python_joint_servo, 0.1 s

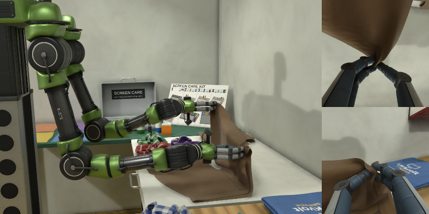R joints 8 4 94 78 -35 15, 722 -262 951, 97 -24 0, -24 -97 0, 0, tips 0 -14 143, 12 1 147, -12 1 145. L joints -27 16 99 -80 -69 -26, 721 85 1064, 100 1 0, -1 100 0, 0, tips 0 7 145, 12 -6 145, -12 -3 147. Torso joints 568. Base. Camera 288 -1420 1326, 13 98 -17, 99 -13 -2
right.servo_j([0.135, 0.074, 1.646, 1.354, -0.607, 0.259])
right.gripper.move(0.000)
right.move_thumb(0.000, -0.014, 0.143)
right.move_index(0.012, 0.001, 0.147)
right.move_middle(-0.012, 0.001, 0.145)
left.servo_j([-0.464, 0.271, 1.724, -1.401, -1.204, -0.455])
left.gripper.move(0.000)
left.move_thumb(0.000, 0.007, 0.145)
left.move_index(0.012, -0.006, 0.145)
left.move_middle(-0.012, -0.003, 0.147)
torso.move(0.568)
base.move(0.000, 0.000, 0.000)

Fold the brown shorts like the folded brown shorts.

right.servo_j([0.140, 0.045, 1.659, 1.361, -0.611, 0.254])
right.move_thumb(0.000, 0.015, 0.127)
right.move_index(0.012, -0.025, 0.130)
right.move_middle(-0.012, -0.021, 0.131)
left.servo_j([-0.482, 0.217, 1.758, -1.401, -1.224, -0.448])
left.move_thumb(0.000, -0.024, 0.124)
left.move_index(0.012, 0.016, 0.133)
left.move_middle(-0.012, 0.025, 0.131)
